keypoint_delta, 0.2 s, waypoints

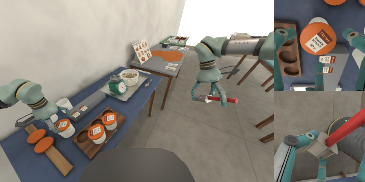R 371 321 335, 31 88 -35, -83 7 -55, 89, tips 0 -11 147, 68 41 144, -54 42 145. L -442 467 277, 0 100 0, -100 0 -4, 97, tips 0 57 147, 49 -28 147, -49 -28 147. Base. Head 0 40. Camera 1369, 0 65 76, 100 0 0

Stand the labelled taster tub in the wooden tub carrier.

R500500500488501492512499508t500522486i498490502m505479502 L503527501496501499505501499t500500500i500500500m500500500 B500500500 E500500
